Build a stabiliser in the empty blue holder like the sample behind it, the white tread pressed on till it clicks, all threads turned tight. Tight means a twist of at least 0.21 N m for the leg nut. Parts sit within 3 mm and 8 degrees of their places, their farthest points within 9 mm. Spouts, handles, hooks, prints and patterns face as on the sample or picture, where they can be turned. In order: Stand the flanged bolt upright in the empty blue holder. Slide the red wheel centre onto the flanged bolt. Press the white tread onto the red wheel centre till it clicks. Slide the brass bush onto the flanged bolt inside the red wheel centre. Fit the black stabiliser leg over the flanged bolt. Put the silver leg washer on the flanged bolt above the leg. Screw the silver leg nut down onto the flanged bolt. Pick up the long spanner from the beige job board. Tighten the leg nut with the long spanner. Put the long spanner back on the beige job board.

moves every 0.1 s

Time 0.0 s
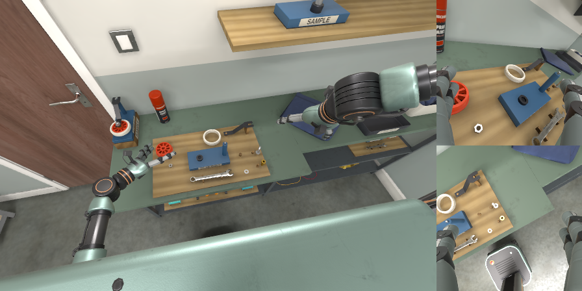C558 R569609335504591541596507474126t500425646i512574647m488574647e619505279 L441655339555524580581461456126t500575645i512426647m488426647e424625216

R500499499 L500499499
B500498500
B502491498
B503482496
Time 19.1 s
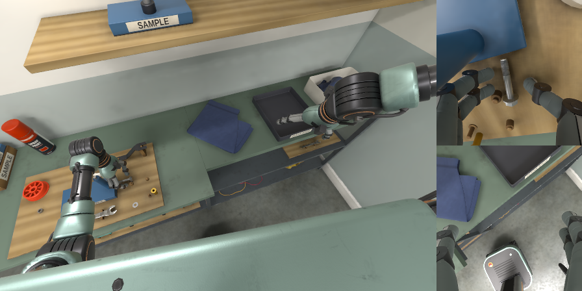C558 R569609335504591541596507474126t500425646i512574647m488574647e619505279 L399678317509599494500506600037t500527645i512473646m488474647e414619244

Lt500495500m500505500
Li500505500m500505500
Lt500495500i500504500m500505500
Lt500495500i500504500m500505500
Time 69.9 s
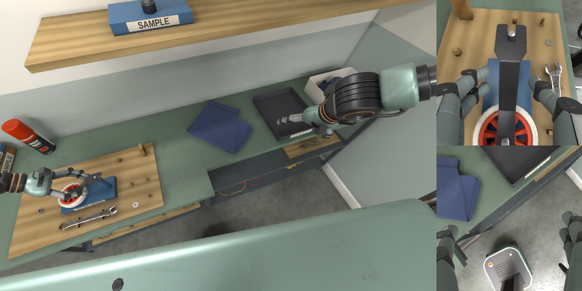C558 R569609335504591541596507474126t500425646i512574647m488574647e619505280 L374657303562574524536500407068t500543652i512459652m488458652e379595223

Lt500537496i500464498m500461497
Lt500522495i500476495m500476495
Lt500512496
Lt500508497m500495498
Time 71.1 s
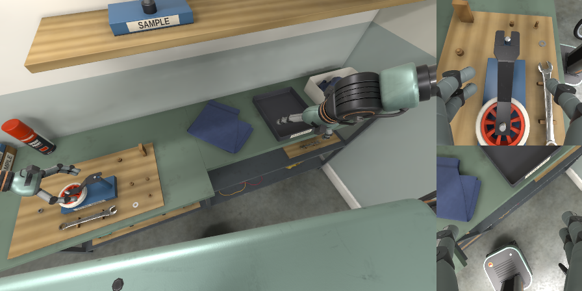C558 R569609335504591541596507474126t500425646i512574647m488574647e620505280 L371650300562575522535499406089t500556646i512450647m488450647e376590221

L516480495493502503500t500493500i500512492m500512492
L521479495490503504500t500492500i500513487m500513486
L525480494489503506500t500491498i500512487m500512488
L528483494489502507500t500491494i500511491m500510492
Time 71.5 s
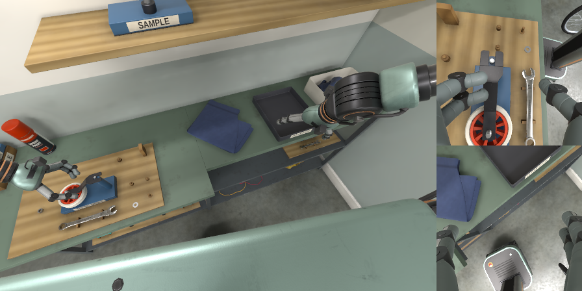C558 R569609335504591541596507474126t500425646i512574647m488574647e619505279 L381641298556582507532487406060t500545645i512469633m488469633e373587218

L530485493490501508500t500491490i500510496m500510496
L531489493491500508500t500490488i500506499m500506499
L533493492492499509500t500489490i500505500m500505500
L533499493493498510500t500491493i500504500m500504500
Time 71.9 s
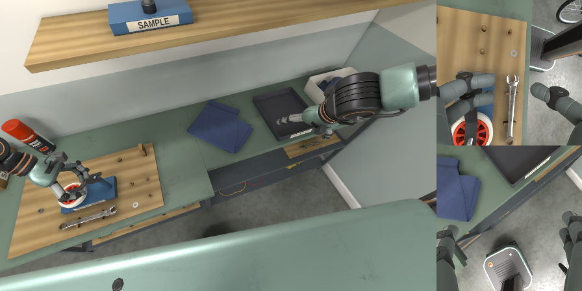C558 R569609335504591541596507474126t500425646i512574647m488574647e619505280 L394638295545589496535479409038t500532631i512477631m488477631e374588218

L532504493494497510500t500493497
L530509494495496510500t500494499
L528514493496495510500t500494500
L525518494498494510500i500501499
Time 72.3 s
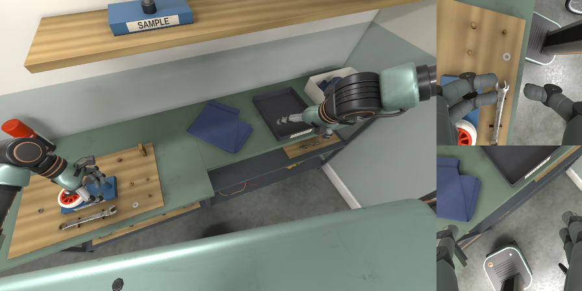C558 R569609335504591541596507474126t500425646i512574647m488574647e619505279 L405642293532594492543478412029t500525629i512479631m488479631e383600219

L520519495499493510500t500494498i500504498m500504498
L516520496499493509500t500500499i500501500m500501500
L513521496500493509500t500500501i500499501m500499501
L512522496500492509500t500501501m500498501
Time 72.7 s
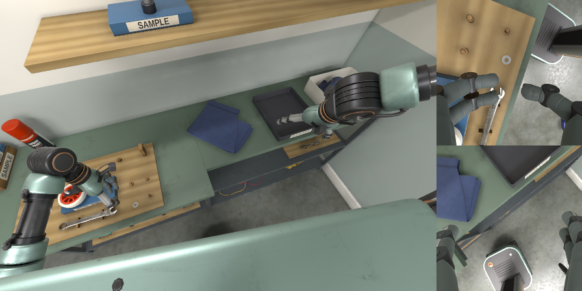C558 R569609335504591541596507474126t500425646i512574647m488574647e619505279 L413652292518598494556485419025t500522629i512480630m488480631e398613218

L510522497501491509500
L507523498501490509500
L506524497502490508500
L505523497502490508500
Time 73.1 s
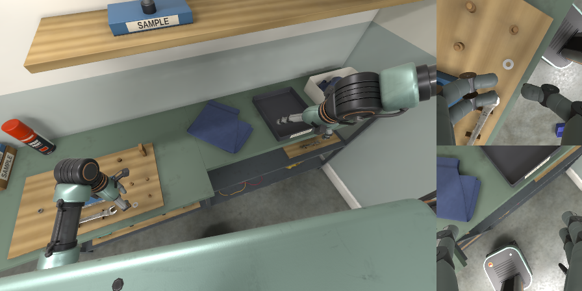C558 R569609335504591541596507474126t500425646i512574647m488574647e619505279 L415661291508600497567492427026t500522629i512479631m488479631e413621215

L503522498502491507500
L502519499501494505500
L501516499501496503500
L500513499
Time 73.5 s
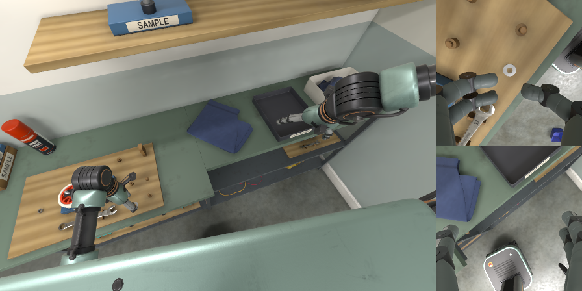C558 R569609335504591541596507474126t500425646i512574647m488574647e619505280 L416670291500600499575499434026t500522629i512479631m488479631e423624213

L500510498
L500506498
hold
hold
L500499500
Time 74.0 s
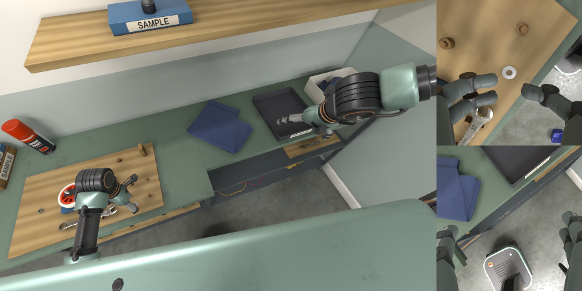C558 R569609335504591541596507474126t500425646i512574647m488574647e619505280 L416673291500600499575499434026t500522629i512479631m488479631e424624212

L500501500
L500509499501499500500
L500517498
L500520498
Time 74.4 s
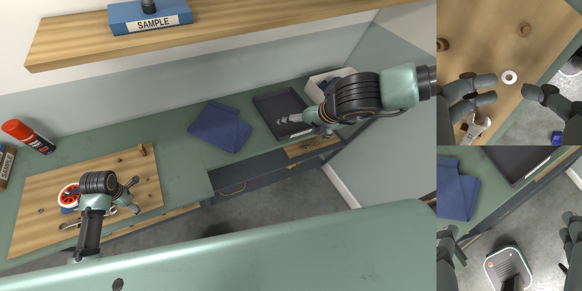C558 R569609335504591541596507474126t500425646i512574647m488574647e619505280 L416678291500600500576500435026t500522629i512479631m488479631e425624212

L500518499
L500514499
L500508499
L500503499
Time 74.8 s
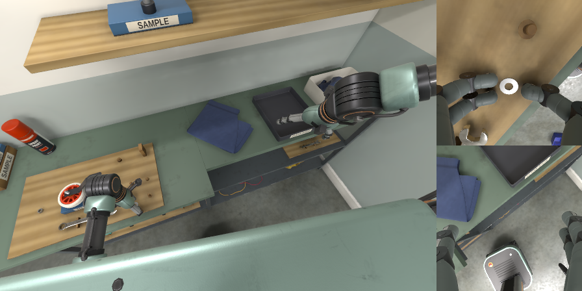C558 R569609335504591541596507474126t500425646i512574647m488574647e619505280 L416683291500600500576500435026t500522629i512479631m488479631e427625212

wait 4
L499500500
hold
hold
L499500499
Li500499500m500499500
hold
Lt500494500i500505500m500505500
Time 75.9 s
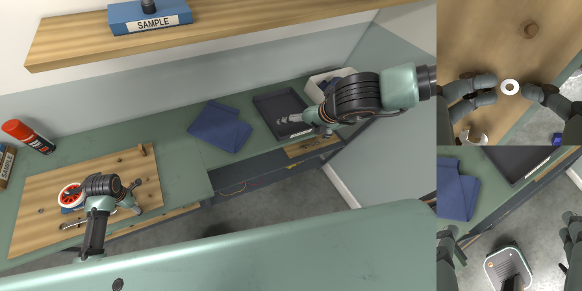C558 R569609335504591541596507474126t500425646i512574647m488574647e619505280 L416683291500600500576500435026t500522629i512479630m488479630e427625212

Lt500495500i500505500m500504500
Lm500505500
Lt500497500i500505500m500505500
Li500505500
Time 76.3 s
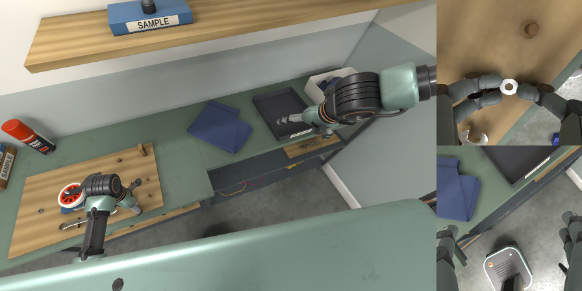C558 R569609335504591541596507474126t500425646i512574647m488574647e619505280 L416683291500600500576500435014t500516629i512485630m488485630e427625212

Lt500497500m500504500
Lt500501500i500501500m500501500
Lt500499499i500502499m500501499
Lt500498498m500502498
Lt500497499i500503499m500503499
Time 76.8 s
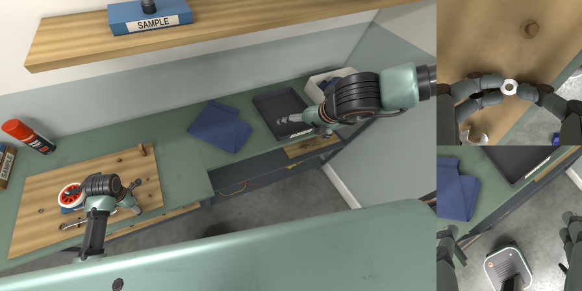C558 R569609335504591541596507474126t500425646i512574647m488574647e619505280 L416683291500600500576500435014t500517629i512486630m488486630e427625212

hold
hold
L500496499
L500492499
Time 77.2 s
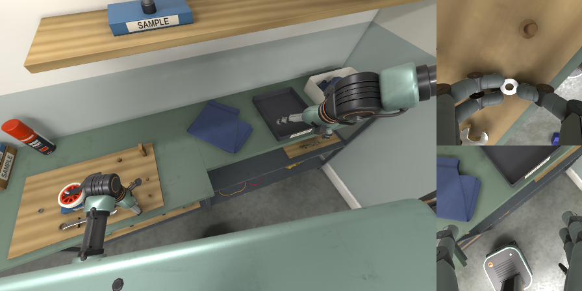C558 R569609335504591541596507474126t500425646i512574647m488574647e619505280 L416682291500600500576500435013t500517630i512487631m488487631e427625212

L499487499
L498481498
L493469496
L486460493
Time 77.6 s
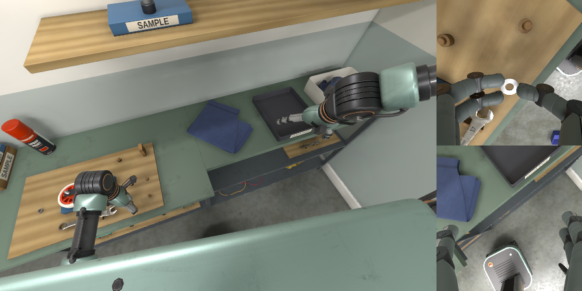C558 R569609335504591541596507474126t500425646i512574647m488574647e619505280 L414672290500600500576500435013t500517630i512487631m488487631e422623211

L477457490
L471460488
L469465489500499500500
L467471492
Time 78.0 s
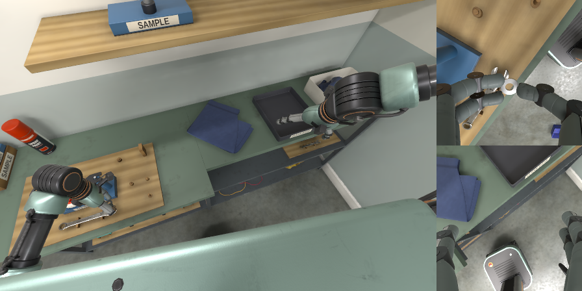C558 R569609335504591541596507474126t500425646i512574647m488574647e619505280 L404658286500600500576501435013t500517630i512487631m488487630e397611207

L467475494
L464478496
L459482500
L454485503499499500500
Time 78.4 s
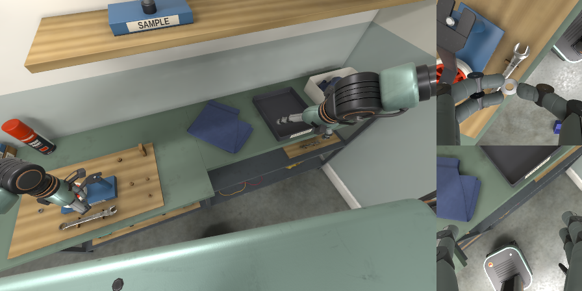C558 R569609335504591541596507474126t500425646i512574647m488574647e619505280 L386648285500600500576500435013t500517630i512487631m488487630e372582207

L449491510
L444497517
L448505521501500500500
L458512522
